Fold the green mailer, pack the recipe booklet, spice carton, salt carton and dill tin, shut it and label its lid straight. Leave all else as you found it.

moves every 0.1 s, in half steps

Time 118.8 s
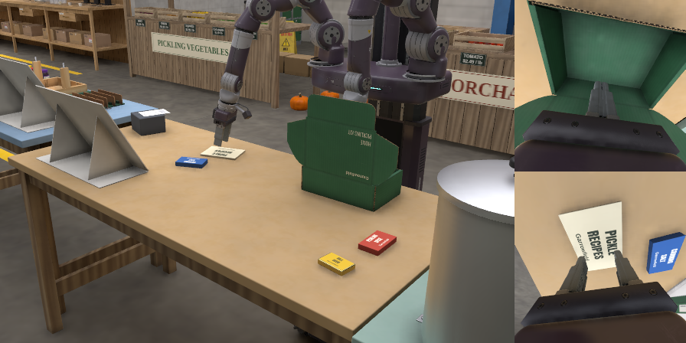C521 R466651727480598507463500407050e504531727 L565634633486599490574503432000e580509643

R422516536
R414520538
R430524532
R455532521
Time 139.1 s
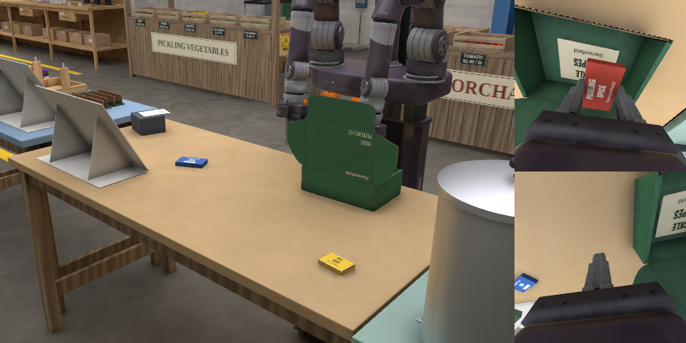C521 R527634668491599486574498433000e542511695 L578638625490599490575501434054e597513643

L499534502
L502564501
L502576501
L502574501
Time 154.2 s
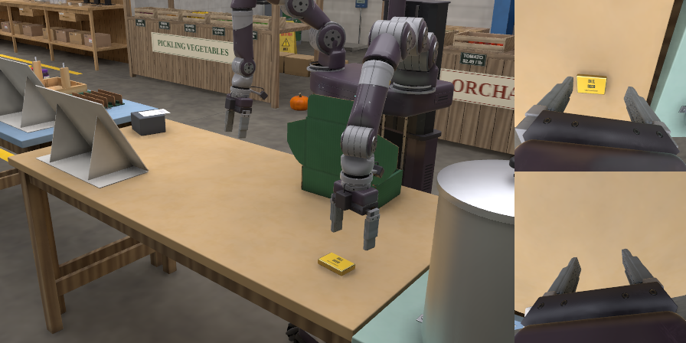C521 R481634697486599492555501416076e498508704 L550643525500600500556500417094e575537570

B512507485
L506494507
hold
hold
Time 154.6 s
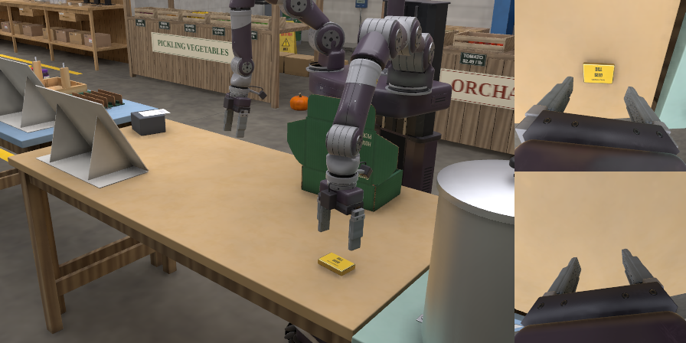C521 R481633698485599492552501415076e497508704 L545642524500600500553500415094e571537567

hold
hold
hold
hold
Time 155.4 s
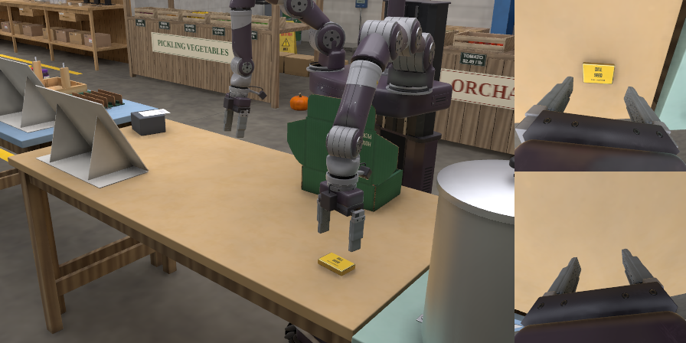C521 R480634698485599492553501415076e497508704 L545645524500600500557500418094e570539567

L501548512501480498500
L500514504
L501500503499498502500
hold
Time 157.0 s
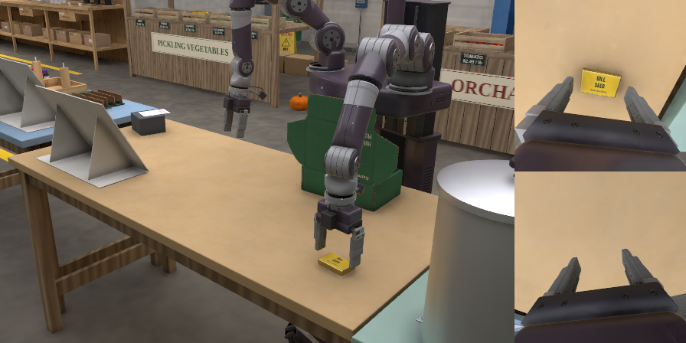C521 R480634698485599492553501415076e497508704 L544656525500600500565500424094e569549566

L500534500
L502518501
L501504503
hold
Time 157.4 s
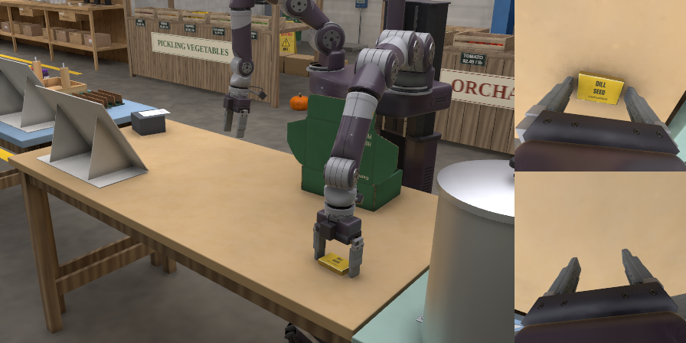C521 R480634697485599492553501415076e497508704 L544661525500600500565500424094e569554566

hold
L502498501500500500460
L502498501500500500460
L502498501500500500460
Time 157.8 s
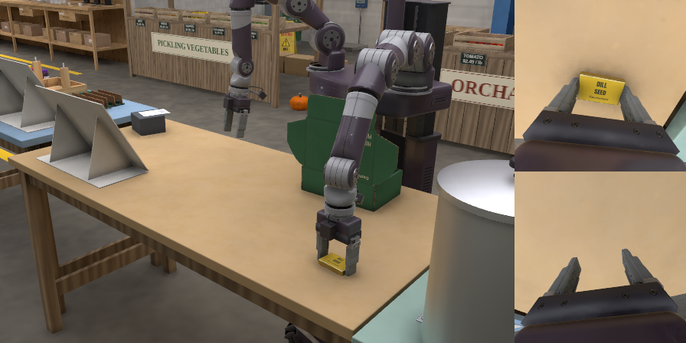C521 R480634697485599492553501415076e497508704 L544661525500600500565500424074e569554566

L501498503500500500490
L501492503500500500490
L498464504500500500490
L491432509500502500500
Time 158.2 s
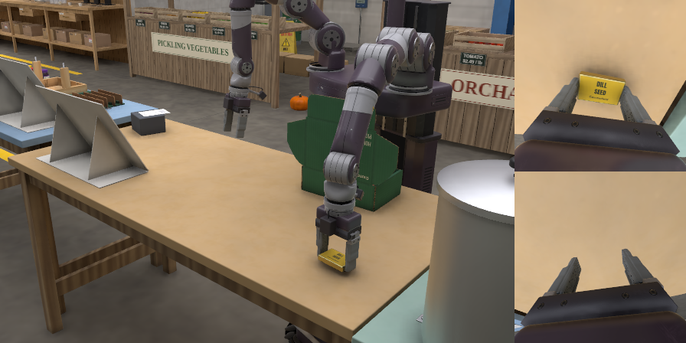C521 R480634697485599492553501415076e497508704 L544656525500600500565500424074e569551566

L476414529500506500500
L459416547500510500500
L444432564500514500500
L433448573500514500500
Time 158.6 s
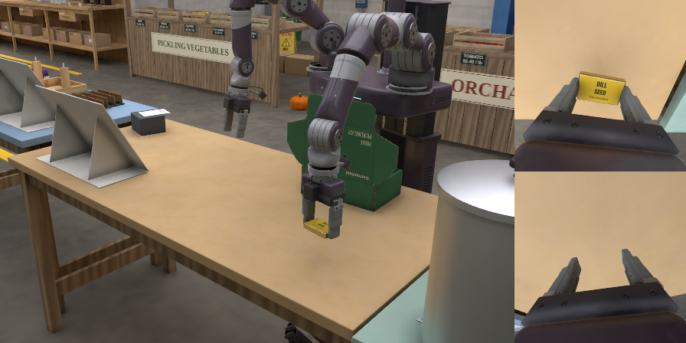C521 R480634698485599492553501415076e497508704 L534641536500600499559499419074e565534573

L430454576503514499500
L435458574503514499500
L460472548
L487488518
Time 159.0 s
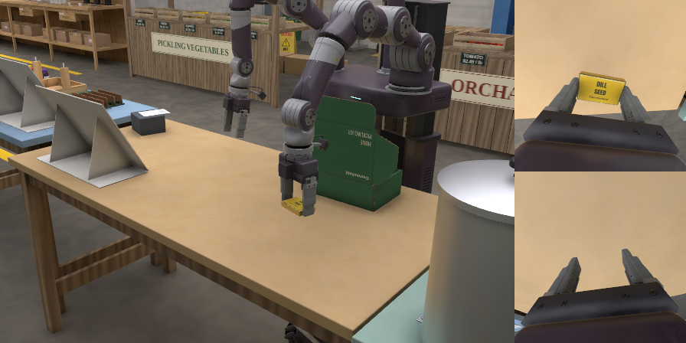C521 R480634698485599492553501415076e497508703 L523634548500600500553499415074e557527582

hold
hold
hold
hold
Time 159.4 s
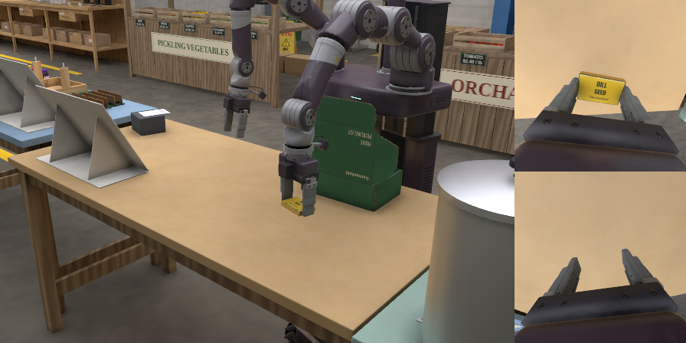C521 R480634697485599492553501415076e497508704 L523634547500600500553500415074e557527582

B493500505
B481501514
B468501524
B456502532
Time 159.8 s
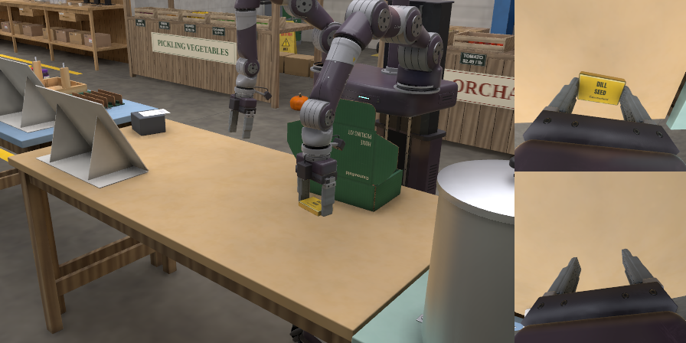C521 R488634696486599491557501418076e503508704 L538634549501600500557500418074e568527584

B446502538
B440501543
B438501545
B439501545
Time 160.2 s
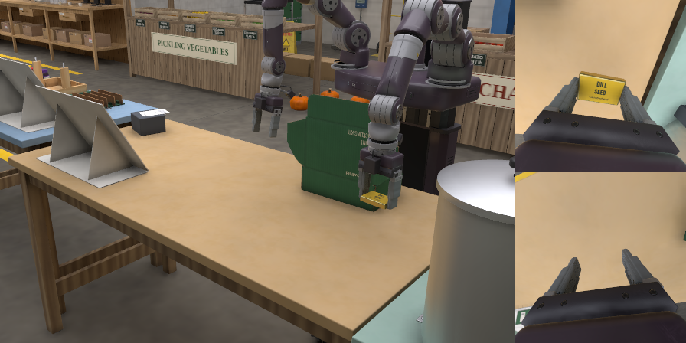C521 R510633696487599489567501426076e522508705 L578634556500600500567500426074e601527594

B442501542
B448501538
B458501531
B470501522
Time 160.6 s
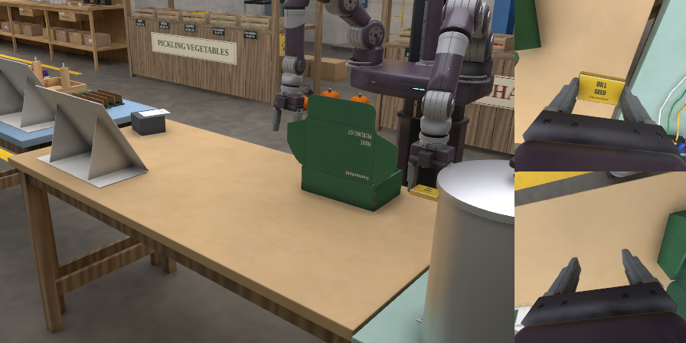C521 R526633698488599488574501433076e539508707 L609634566500600500575500434074e630527607

B484501511
hold
hold
hold
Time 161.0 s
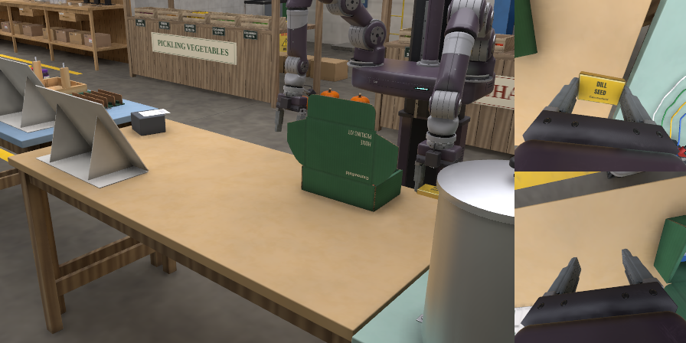C521 R527634697488599488575501434076e542508708 L612634566500600500576500434074e635527609

hold
hold
hold
hold
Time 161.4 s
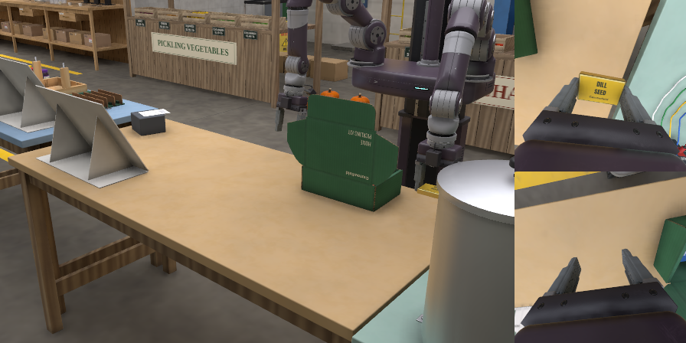C521 R528633698488599488575501434076e542508708 L612634567500600500576500434074e635527609

hold
hold
hold
L515500553
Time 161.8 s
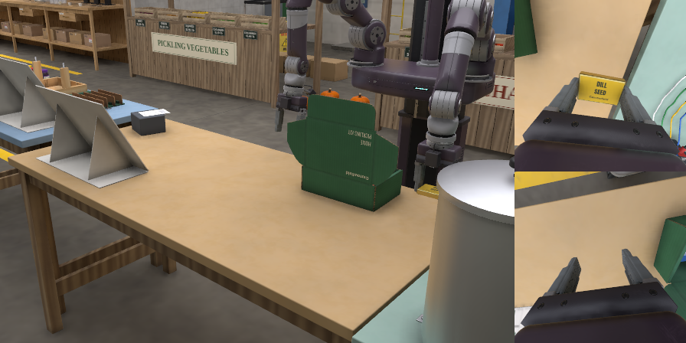C521 R528634697488599488575501434076e542508708 L612634567500600500576500434074e635527609

L522502605
L509498628
L488496627
L464494620
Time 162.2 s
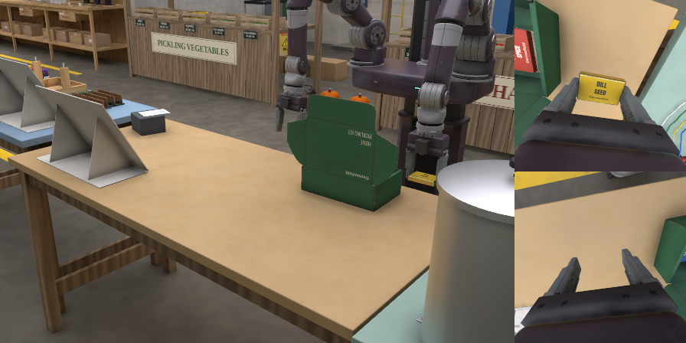C521 R528634698488599488575501434076e542508708 L612634594500600499576499435074e632516619

L446496612
L430496604
L418498597
L410500591
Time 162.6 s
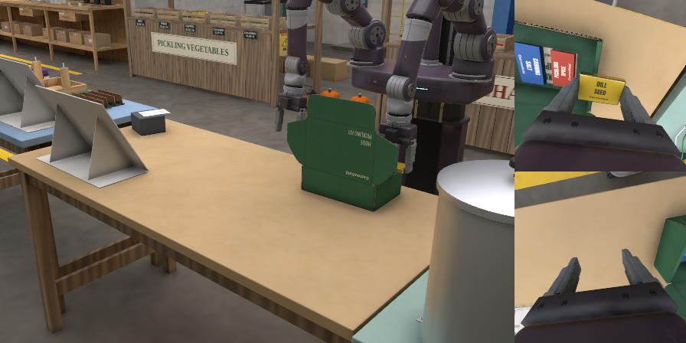C521 R528634698488599488575501434076e542508708 L596634615501600500576499435074e621514632

L404502584
L400506577
L397510576
L396512573
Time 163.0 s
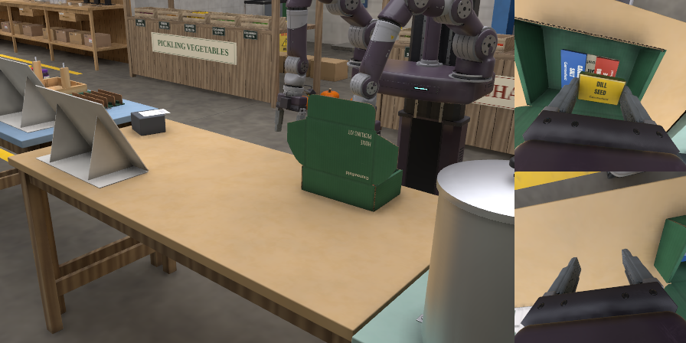C521 R527634698488599488575501434076e542508708 L574636632501600500576499435074e608519645

L402512565
L439506542
hold
L497498501
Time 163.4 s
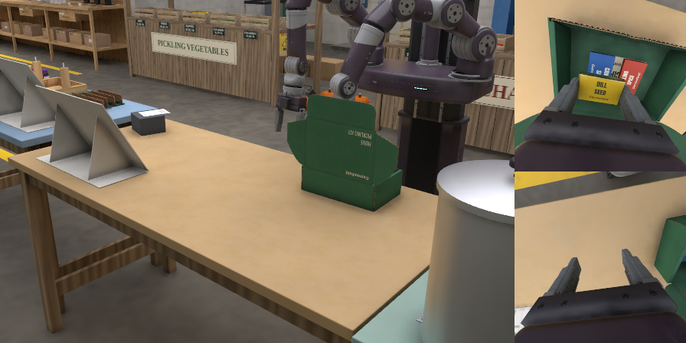C521 R527634698488599488575501434076e542508708 L563638639500600500576500434074e602524652

L501498498499500502500
hold
hold
L501542503
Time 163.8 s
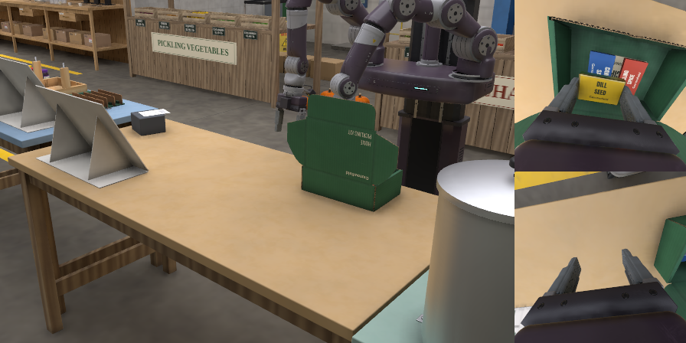C521 R527634698488599488575501434076e542508708 L563638639500600500575500434074e602524652

L501584503
L504582502
L504554500
L504526500
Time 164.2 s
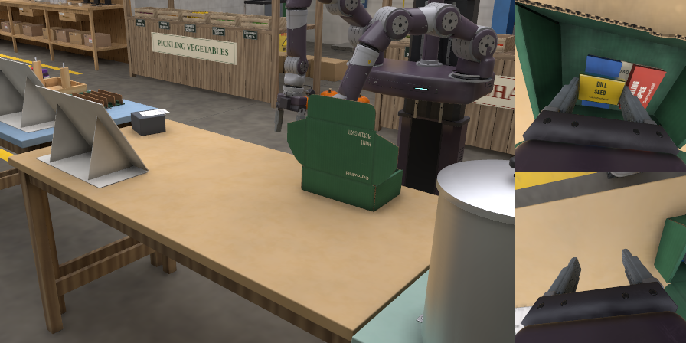C521 R527634698488599488575501434076e542508708 L563654639500600500575500434074e598537651

hold
hold
hold
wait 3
L504498500
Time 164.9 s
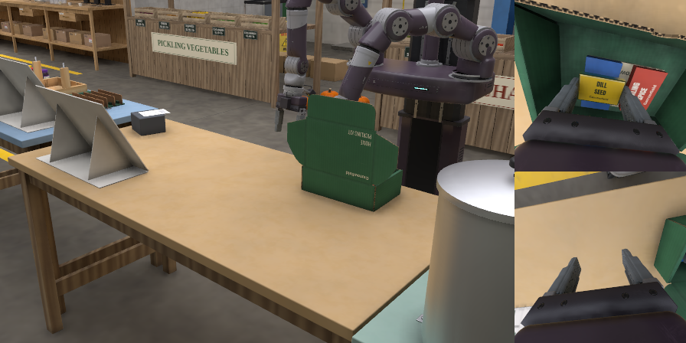C521 R527634698488599488575501434076e542508708 L563654639500600500575500434074e598538650

hold
hold
hold
R502498501500500500460 L502498501500500500519
hold
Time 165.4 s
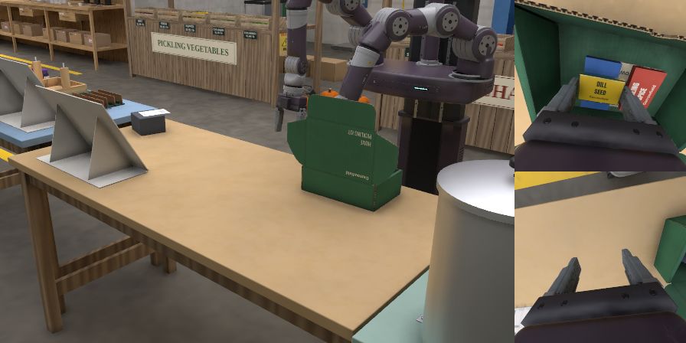C521 R527634698488599488575501434076e542508708 L563654639500600500575500434076e598538650

hold
hold
hold
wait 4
R503492493502494501500 L504490500500502500500
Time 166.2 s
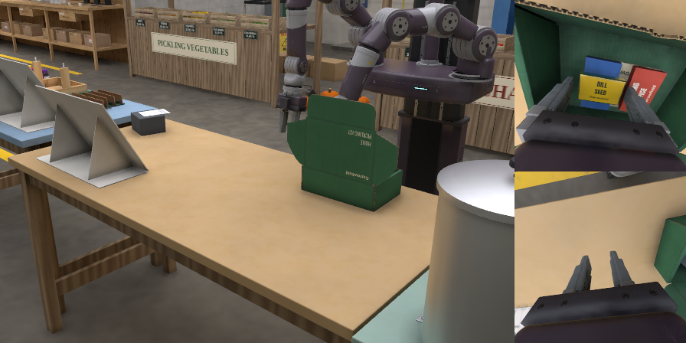C521 R527634698488599488575501434036e542508708 L563654639500600500575500434093e598538650

R499472469512474508500 L507456499500508500500
R497450444518452513500 L517420497499516502500
R499436431516440508500 L535402492500534504500
R497434430512440503500e572476502 L551400484501550507500
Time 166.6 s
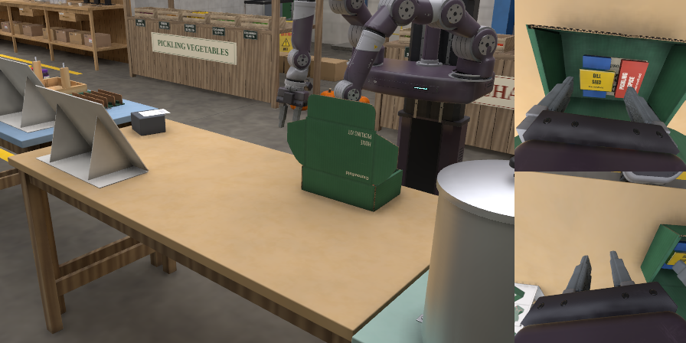C521 R527625688485599492591511460036e550501702 L567640638498600500566501425093e603524651

R491430428511440501500 L557400476499558506500
R491428428517440501500 L563400469497558505500
R484418424515436505500e546476490 L560396460497558505500
R490430427508436502500e529486494 L562402452497558505500
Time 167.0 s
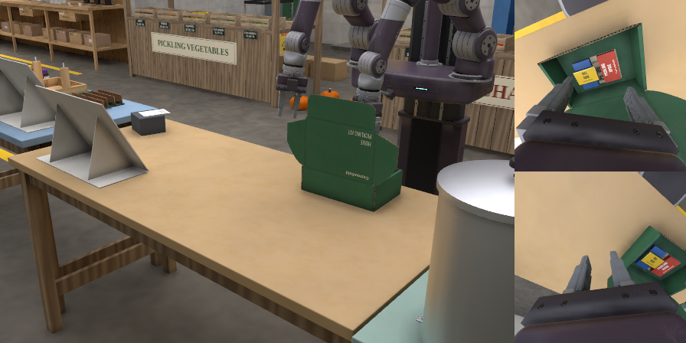C521 R525610672488599493599513504036e560495701 L579619632492600500528502404093e619504649

R494442431504438500500e518494490 L558408441496558505500
R495450434502440501500e510498487 L552418434495558506500
R498464437497440497500e501506487 L545432426495558506500
R502476439491440491500e492512488 L537442416493558506500
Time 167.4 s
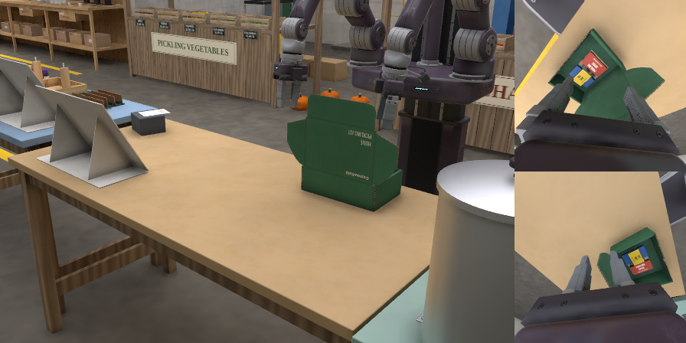C521 R524600658493599490587511548036e563494699 L590601618486599501485499401093e634492646

R505490445487440490500e484520488 L523460407490558507500
R506500454484446491500e480522486 L511480399490558507500
R504502473489470495500e486514491 L497504393490556507500
Re495506497 L488518397490550507500
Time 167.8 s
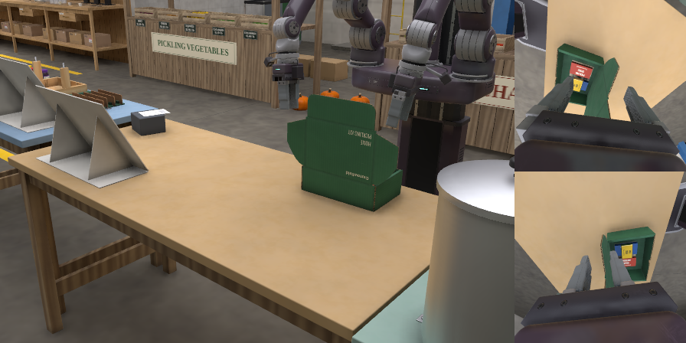C521 R525599648504598482565511575036e560498696 L593597596482598502445492417093e637495636

Re497502501 L492516437493530506500
R502498505498500499500e497502501 L498504479495512502500
R502498505e498502499
Re499502497
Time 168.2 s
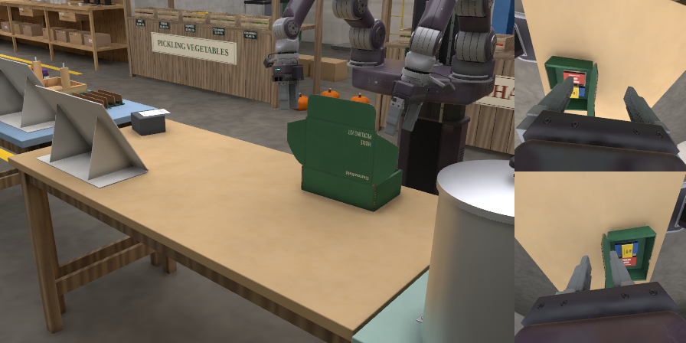C521 R525599648504598481565512575036e560498697 L592599588481598502434488426093e636499631

Re496502498
Re499502497
Re499504497 L500500500
R502500501e502502496 L500500500
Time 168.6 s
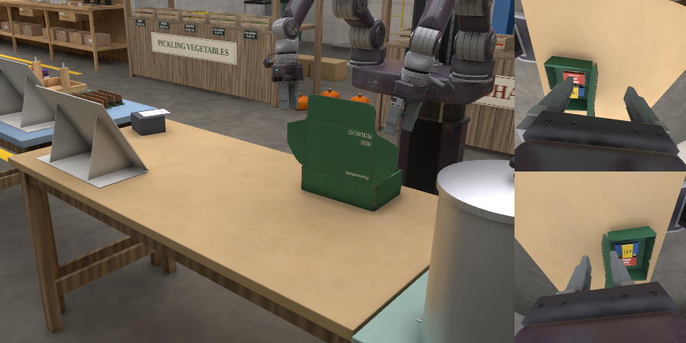C521 R524599648504598481565512575036e559498697 L591599588481598501434488425093e636500631

R502498501e501502498
Re499502497
Re499502497
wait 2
R504506502502500501500 L500504504503500499460
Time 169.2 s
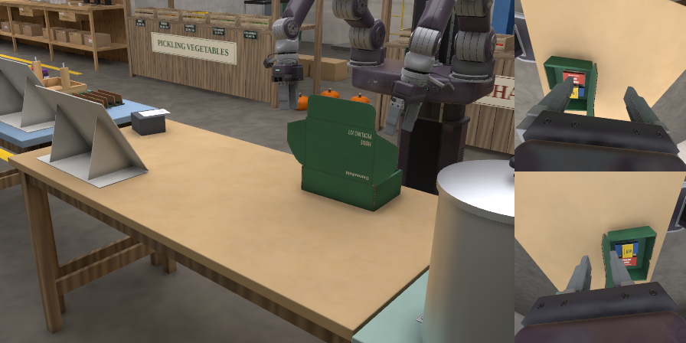C521 R524599647504598481565512575036e559498696 L591599588481598501434488425093e636500630

R507540499507500494500 L498538510507498494460
R509576495512500488500 L494576513512498488460
R510590492514500489500 L490590513512500488476
R513580491510500493500 L490580513510500493500
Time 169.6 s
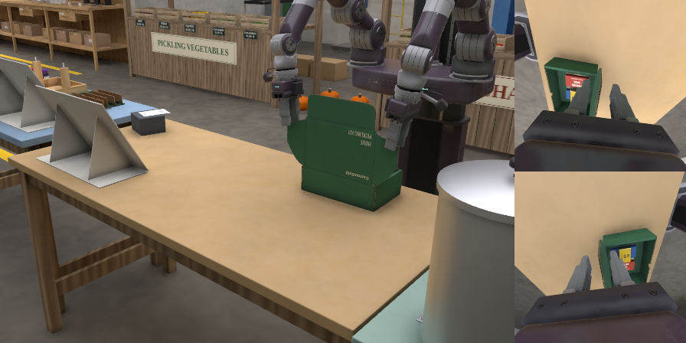C521 R526613646511599489566502575036e554508689 L590612590488599509435498424036e630509625

R511544496503500497500 L498544510
R507512503 L503512508500500500500
hold
hold
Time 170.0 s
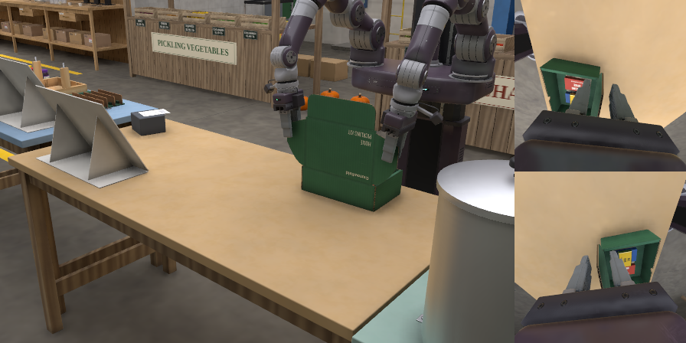C521 R527619646512599490566499575036e553512687 L589618592489599511435501424036e628513624

hold
hold
R500498500
L502496501
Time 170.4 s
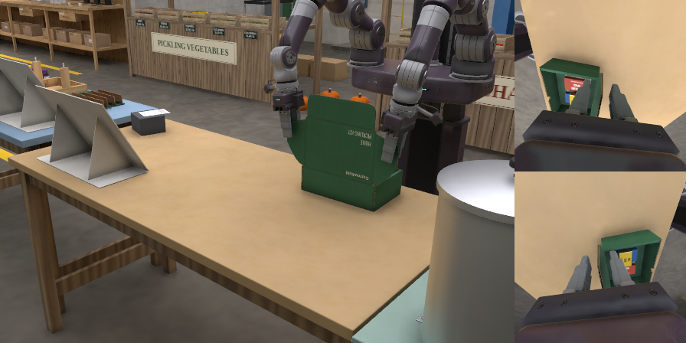C521 R527619645512599490566499575036e553512687 L589619591489599511435501424036e628513624

hold
hold
hold
R500498500500500500464 L502500501500500500464
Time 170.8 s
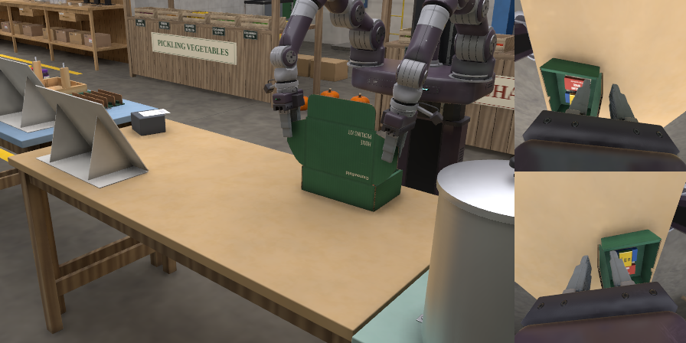C521 R527619646512599490566500575036e553512687 L589618591489599511435501424036e628513624

hold
hold
hold
R501498503500502500500 L501498503
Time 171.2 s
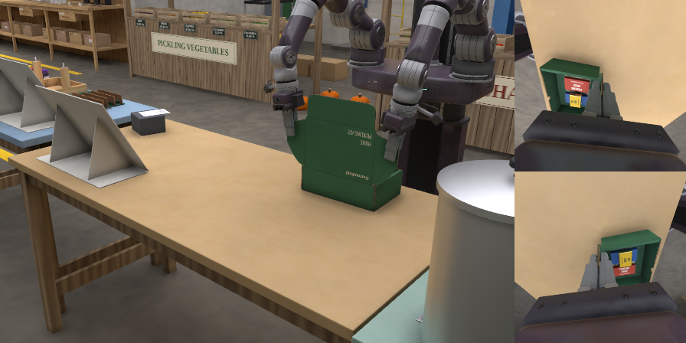C521 R527619645512599490566499575006e553512687 L589619591489599511435501424006e628514623

R505498504500510500500 L504498506500490500500
R507498508500520500500 L507498510500478500500
R511498509500528500500 L508498512500472500500
R513498510500534500500 L509498515500468500500
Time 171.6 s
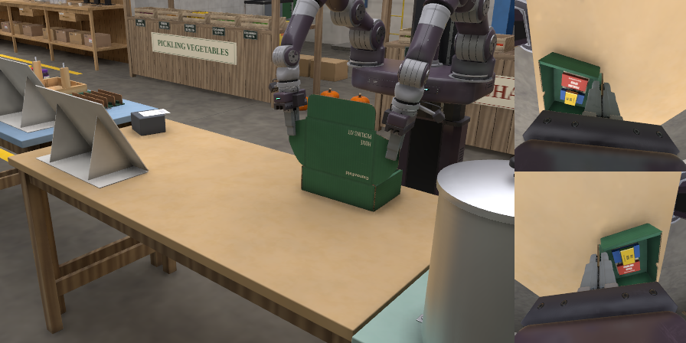C521 R528619647510599489577500564006e554510687 L590618593487599508448500415006e629512625

R516498512500540500500 L510498518500460500500
R519498511500548500500 L508498521501452498500
R524498511500552500500 L509498524501448498500
R524498509501552498500 L506498525501448498500
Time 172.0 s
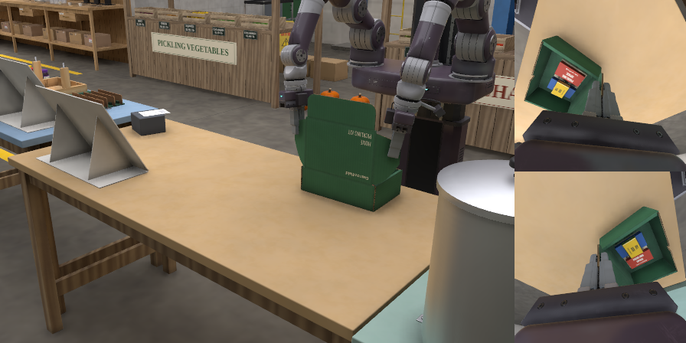C521 R532619649505599485594500533006e557506689 L592618597484599503481500402006e630508628

R523498506501552498500 L504498526501448498500
R524498505500552500500 L502498525501448498500
R525498503500552500500 L500498524501448498500
R526498501501552498500 L497498525501448498500
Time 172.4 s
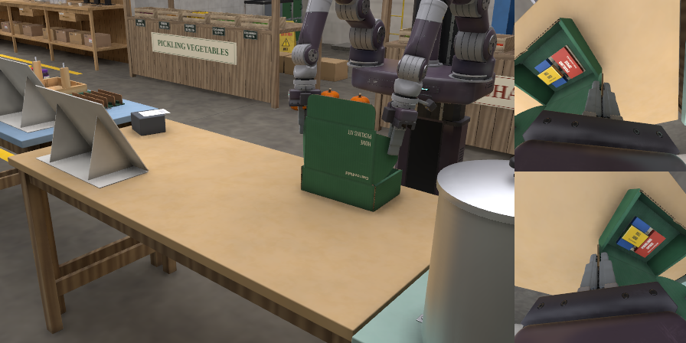C521 R537618650499599485600500494006e561503688 L592618602485599497520500402006e629505632

R525498498501552498500 L495498524501448498500
R524498496500550500500 L494498523501448498500
R523500493500550500500 L492498523501450498500
R521500492500548500500 L491498520500452500500
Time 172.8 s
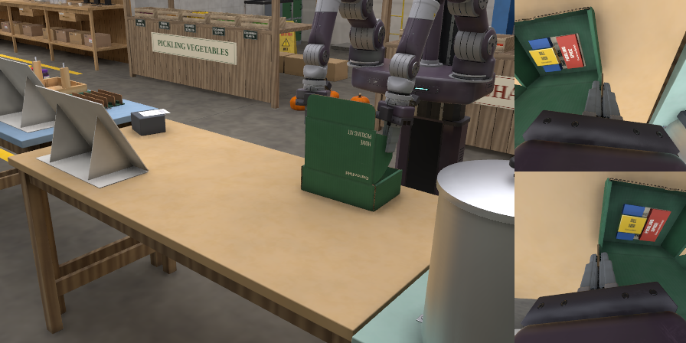C521 R542618649493599486590500456006e565502686 L590618606487599491556500417006e627504636

R515500496500530500500 L493498515500470500500
hold
hold
hold
